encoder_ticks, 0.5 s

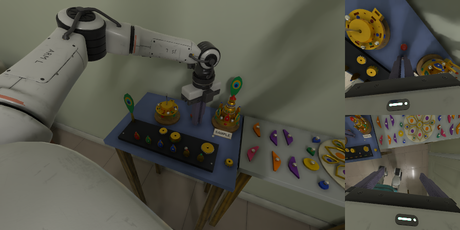R joints 155 25 -126 81 -35 102 -138, 405 -174 362, 0 0 -100, 0 -100 0, 128. L joints 103 38 -115 83 -78 75 -71, 536 247 6, 1 0 -100, 93 -36 1, 10. Torso joints 216. Base. Head 38 43. Camera 135 52 438, 58 46 -68, 62 -78 0
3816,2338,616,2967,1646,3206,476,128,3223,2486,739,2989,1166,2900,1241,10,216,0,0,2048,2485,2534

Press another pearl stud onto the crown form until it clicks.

3816,2338,616,2966,1646,3206,476,128,3300,2559,776,2978,1194,3015,1070,0,216,0,0,2048,2485,2534
